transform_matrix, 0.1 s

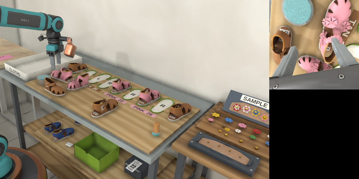R 499 111 126, 0 1 -100, 80 61 1, 66. Base. Camera -169 -1122 675, 65 61 -45, 71 -71 7
matrix: -0.606 0.795 0.005 0.499 0.795 0.606 0.006 0.111 0.002 0.007 -1.000 0.126; gripper: 0.066
base: 0.000 0.000 0.000

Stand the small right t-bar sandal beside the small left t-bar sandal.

matrix: -0.289 0.957 0.004 0.440 0.957 0.289 -0.005 0.085 -0.006 0.003 -1.000 0.125
